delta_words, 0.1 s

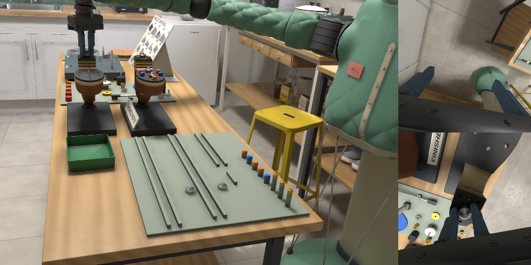R -368 281 1332, -1 100 0, -63 0 -78, 23. L 415 150 462, 0 100 0, -45 0 89, 110. Base. Camera 1306, 3 39 92, 100 -7 0

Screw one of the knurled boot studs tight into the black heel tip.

R left 1 down 1 near 1 cw 28 close 10 L left 1 tipaway 0 B500500500
